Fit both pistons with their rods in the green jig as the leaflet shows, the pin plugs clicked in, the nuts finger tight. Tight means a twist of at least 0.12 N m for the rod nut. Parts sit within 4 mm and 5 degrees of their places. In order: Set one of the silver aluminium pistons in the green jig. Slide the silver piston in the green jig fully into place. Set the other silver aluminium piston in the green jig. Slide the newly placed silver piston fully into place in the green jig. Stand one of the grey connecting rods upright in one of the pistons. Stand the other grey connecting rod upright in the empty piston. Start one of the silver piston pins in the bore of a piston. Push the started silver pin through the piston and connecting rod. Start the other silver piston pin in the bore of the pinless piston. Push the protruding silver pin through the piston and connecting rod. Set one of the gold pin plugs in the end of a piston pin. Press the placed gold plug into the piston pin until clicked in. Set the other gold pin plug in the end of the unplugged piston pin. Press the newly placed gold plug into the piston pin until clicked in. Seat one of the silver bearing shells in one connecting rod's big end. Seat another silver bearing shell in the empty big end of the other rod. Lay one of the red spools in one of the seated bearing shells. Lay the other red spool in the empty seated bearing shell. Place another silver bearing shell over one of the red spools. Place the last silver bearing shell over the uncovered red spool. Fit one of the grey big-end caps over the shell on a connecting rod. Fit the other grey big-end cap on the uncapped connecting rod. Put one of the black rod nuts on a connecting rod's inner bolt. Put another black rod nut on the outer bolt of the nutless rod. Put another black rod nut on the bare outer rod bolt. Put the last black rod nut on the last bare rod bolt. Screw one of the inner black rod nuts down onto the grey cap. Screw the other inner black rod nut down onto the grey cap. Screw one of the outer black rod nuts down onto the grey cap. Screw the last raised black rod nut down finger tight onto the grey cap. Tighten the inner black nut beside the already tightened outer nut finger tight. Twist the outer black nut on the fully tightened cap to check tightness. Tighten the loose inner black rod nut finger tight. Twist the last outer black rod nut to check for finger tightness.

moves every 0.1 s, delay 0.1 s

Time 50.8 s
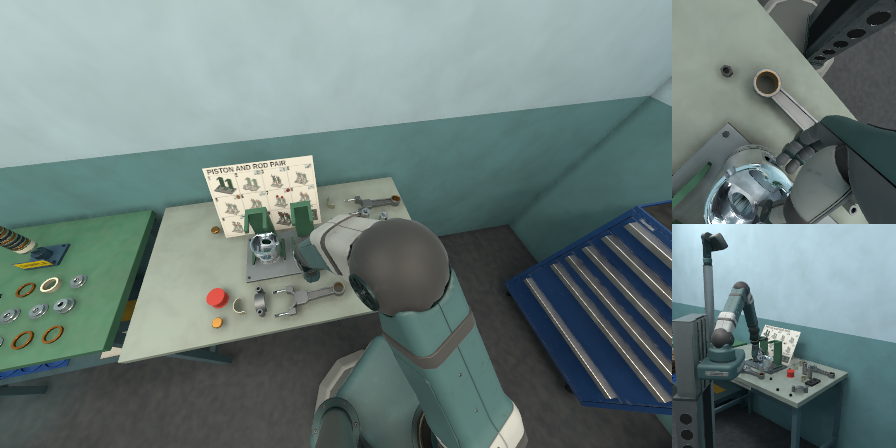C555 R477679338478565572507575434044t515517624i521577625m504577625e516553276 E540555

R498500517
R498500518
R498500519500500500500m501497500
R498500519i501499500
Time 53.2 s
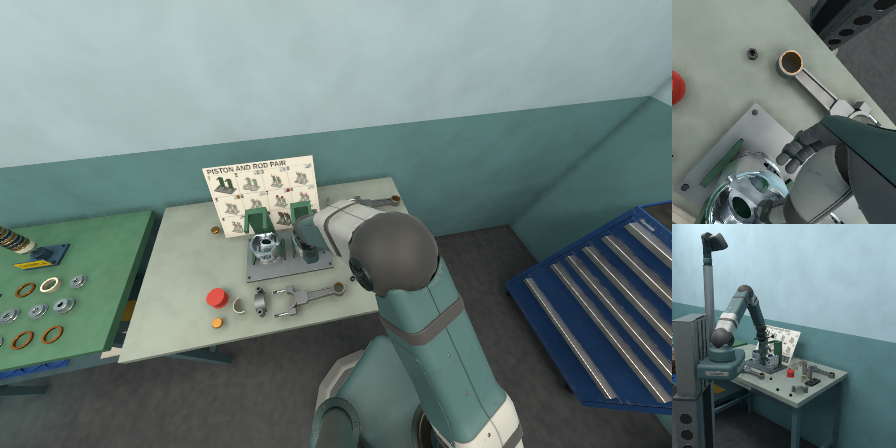C555 R480676351485565575498575434044t515517624i521577625m504576625e518556280 E540555

R539492507501537510500
R538493519501543513500
R534495530501546515500
R530496537501546516500
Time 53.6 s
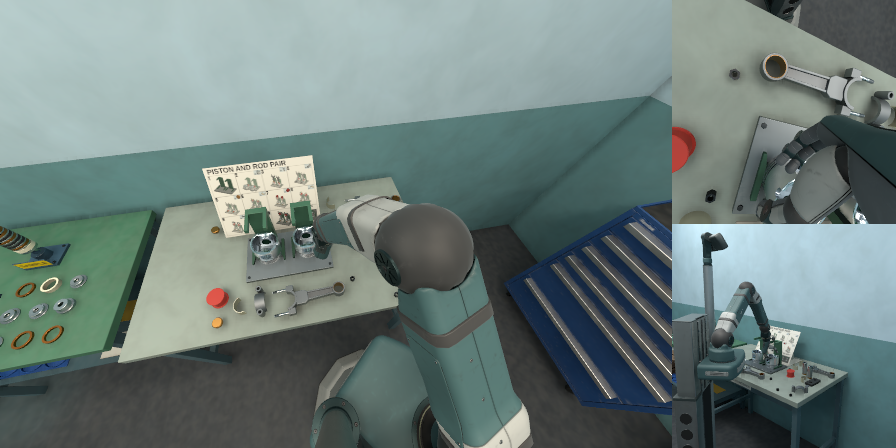C555 R496673357517564575451572450044t515517624i521577625m504576625e525553281 E540555

R526497543500546517500
R522497548500546517500
R519498552499545518500
R516498555500545519500
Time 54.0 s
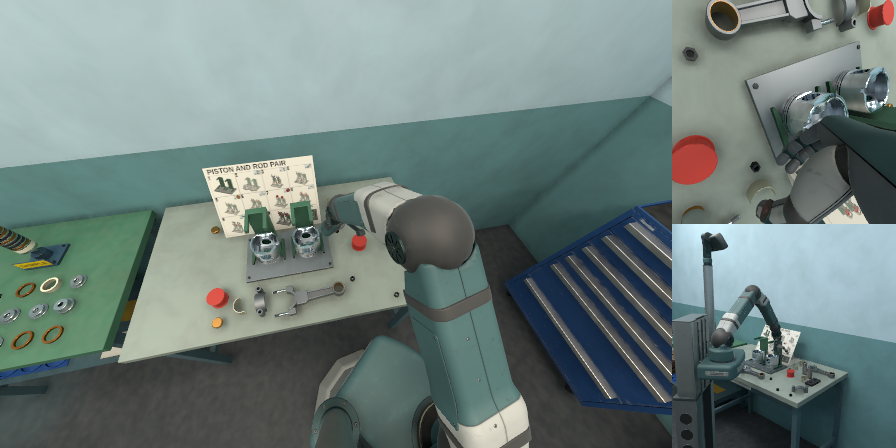C555 R506672376544572554417555495044t515517624i521577625m504576625e530560290 E540555

R515498556500544520500
R514497555500543520500
R513497551500538518500
R511498544500532516500
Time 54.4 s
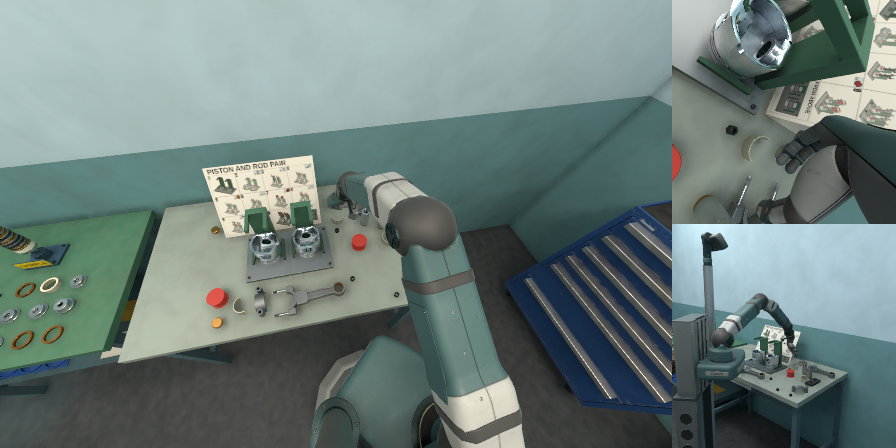C555 R512672397546585525417532546044t515517624i521577625m504576625e533573300 E540555

R508499532500524512500
R505499521500515508500
R502499510501507504500
hold
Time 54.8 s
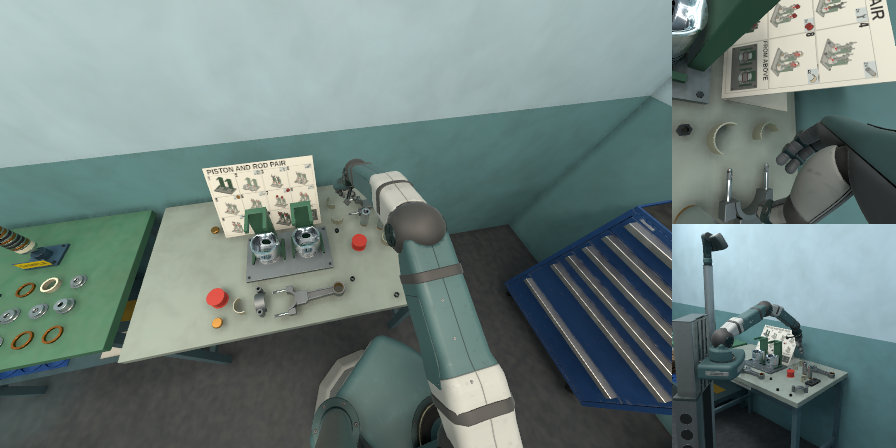C555 R514672406540591513428523565044t515517624i521577625m504576625e535581304 E540555

hold
R500499500500500500500
R500500500
hold
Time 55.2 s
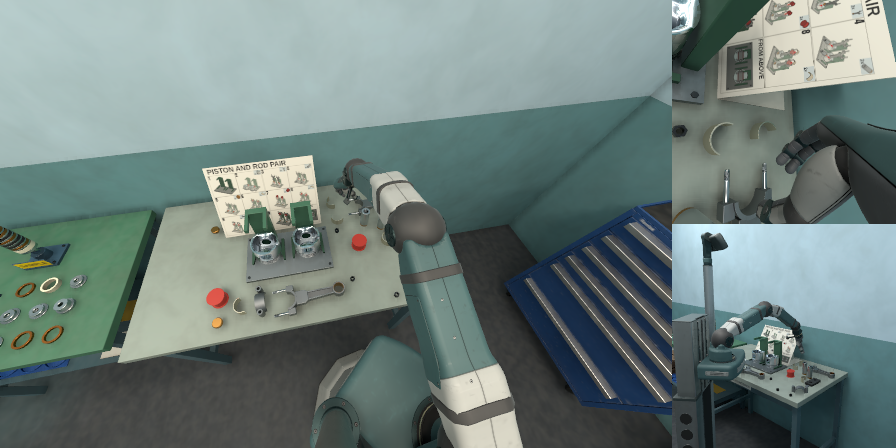C555 R514672406540591513428522566044t515517624i521577625m504576625e535581304 E540555

hold
Rt500497501i500504501m500496499
Rt500488502i498514502m500480488
Rt500478501i496523500m501472472
Rt500475498i495523497m502473458
